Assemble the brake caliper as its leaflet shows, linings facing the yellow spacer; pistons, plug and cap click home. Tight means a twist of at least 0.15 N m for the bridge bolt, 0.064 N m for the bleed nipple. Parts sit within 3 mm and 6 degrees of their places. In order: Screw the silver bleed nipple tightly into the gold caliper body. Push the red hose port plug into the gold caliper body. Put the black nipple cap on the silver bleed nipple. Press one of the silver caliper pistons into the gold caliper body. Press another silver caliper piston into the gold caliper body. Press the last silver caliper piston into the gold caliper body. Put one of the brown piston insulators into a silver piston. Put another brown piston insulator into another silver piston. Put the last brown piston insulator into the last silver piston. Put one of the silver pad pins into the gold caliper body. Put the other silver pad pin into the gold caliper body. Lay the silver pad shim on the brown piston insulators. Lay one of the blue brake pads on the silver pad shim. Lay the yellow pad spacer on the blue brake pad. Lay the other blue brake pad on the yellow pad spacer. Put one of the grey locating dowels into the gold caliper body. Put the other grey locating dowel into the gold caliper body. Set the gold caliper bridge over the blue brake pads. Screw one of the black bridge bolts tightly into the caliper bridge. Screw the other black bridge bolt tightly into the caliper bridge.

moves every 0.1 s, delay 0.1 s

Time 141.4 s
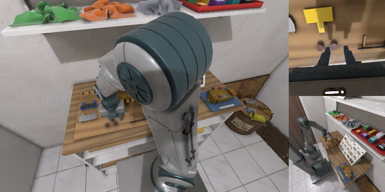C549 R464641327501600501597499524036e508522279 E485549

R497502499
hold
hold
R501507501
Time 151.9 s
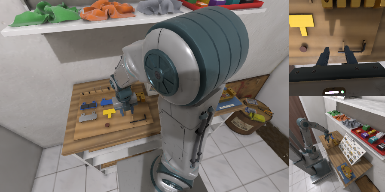C549 R477637334501600500594499534040e515521280 E485549

R453508481500489500500
R459508482
R470509486
R480509490
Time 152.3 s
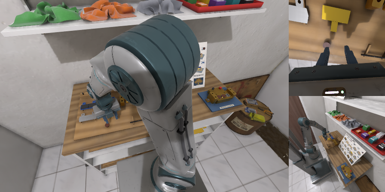C549 R458640327501600501587499549040e503523280 E485549

R490506496
hold
hold
hold
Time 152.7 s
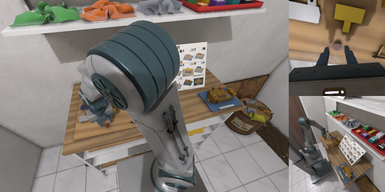C549 R452643324501600501587499548040e499525280 E485549

hold
R501507500
R501513500
R500514500
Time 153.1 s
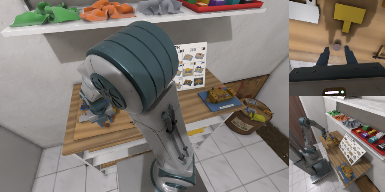C549 R452645324500600500588499548040e498525280 E485549

R500509500
R500504500
hold
hold
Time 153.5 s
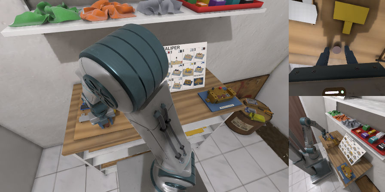C549 R452648324500600500587499548040e496526281 E485549

R500500500500500500460
hold
hold
hold
hold
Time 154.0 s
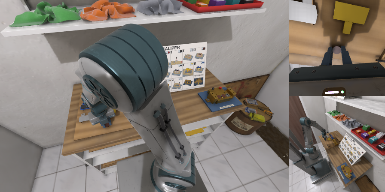C549 R452648324500600500587499548022e496526281 E485549

hold
R510495505
R522490510500501500500
R537487516500507501500
R547489520500513500500
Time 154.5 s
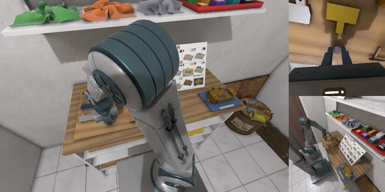C549 R458646327500600500588500547022e499525281 E485549

R552491521500517500500
R554492521500518499500
R556493520500518499500
R556494519500518499500
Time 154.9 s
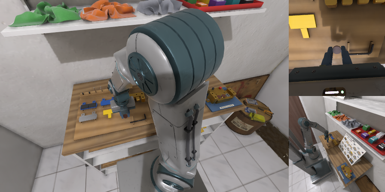C549 R480642335500600500597500525022e511522282 E485549

R556494518500518500500
R556494517500518500500
R556494517500518499500
R556495516500517499500
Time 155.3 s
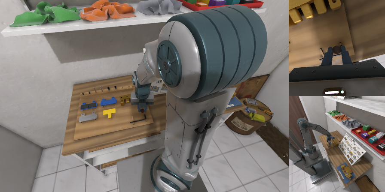C549 R506639343500600500600500496022e522520281 E485549

R556495516500517499500
R557495515500518499500
R557495515500518499500
R557495515500518499500e494503514
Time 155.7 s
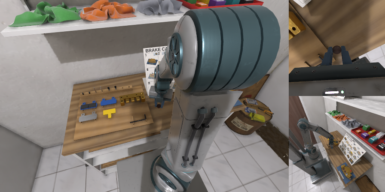C549 R529637349500600500596500471022e524520284 E485549

R557495515500518499500e490505519
R556495515500518499500
R557495514500518500500
R558496514500518500500
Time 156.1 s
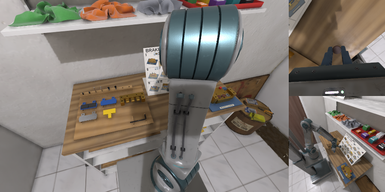C549 R550635354500600499587500450022e522522290 E485549

R557496513500517499500
R557496513500517499500
R557495513501518500500
R558496513501518500500
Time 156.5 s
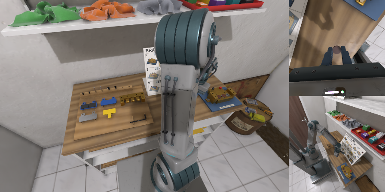C549 R574633360500600499571499430022e522526305 E485549

R558497512500518499500e516520540
R557498512500518499500e519522540
R557498512500518499500e525524537
R558499511501517500500e530525533
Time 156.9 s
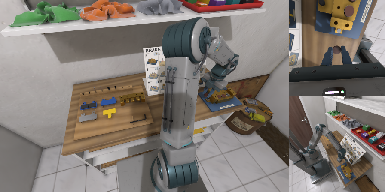C549 R597632364500600499551499414022e528534321 E485549

R558500511501518500500e534527530
R557502511500517500500
R553505511500511499500
R548507509
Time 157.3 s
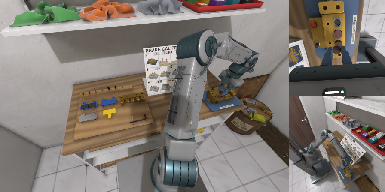C549 R624632369500600499528499404022e546549336 E485549

R535509507
R523510504501500500500
R510508503
hold
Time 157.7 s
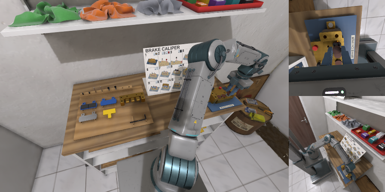C549 R634636372500600500527500404022e555554339 E485549

R500500500
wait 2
R500501499
R499502499
R499504499
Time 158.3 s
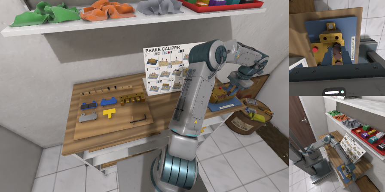C549 R635636372500600500527500404022e556555339 E485549

R500505500
R500506500
R500506500
R500506500
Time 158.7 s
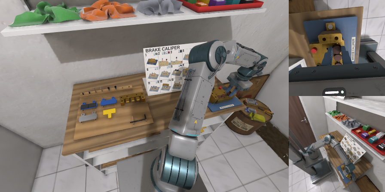C549 R635638371500600500527500404022e556556339 E485549

R500506500
R500505500
hold
R500502500499500500500
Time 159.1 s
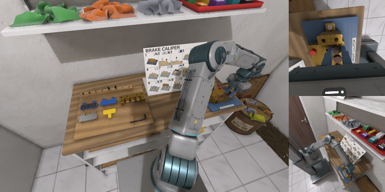C549 R635640372500600500527500404022e557556340 E485549

hold
hold
hold
R500500500500500500511
hold
